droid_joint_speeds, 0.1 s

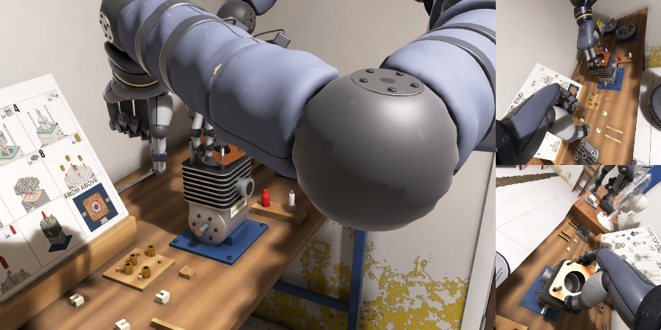R joints 109 32 -124 110 105 -27 -10, 463 -26 1006, -1 -1 -100, 24 97 -1, 71, tips 16 7 125, 24 95 126, 6 90 125, -10 43 56, -22 42 51. L joints 83 74 -77 117 102 -61 -18, 460 243 1094, 0 0 -100, -52 86 0, 25, tips 15 -19 125, 15 -74 126, 6 -43 74, -10 -40 66, -22 -39 60. Torso joints 755. Base. Camera 176 841 1380, 24 -88 -42, -97 -25 -1

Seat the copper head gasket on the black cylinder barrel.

[-0.01, 0.00, 0.01, -0.01, 0.01, -0.01, -0.02, 0.28, 0.000, -0.045, 0.000, 0.000, 0.016, 0.000, 0.000, 0.031, 0.000, 0.000, 0.000, 0.000, 0.000, 0.000, 0.000, 0.00, -0.01, 0.00, -0.01, 0.00, 0.00, 0.00, 0.74, 0.000, 0.000, 0.000, 0.000, 0.000, 0.000, 0.000, 0.000, 0.000, 0.000, 0.000, 0.000, 0.000, 0.000, 0.000, 0.000, 0.000, 0.000, 0.00]
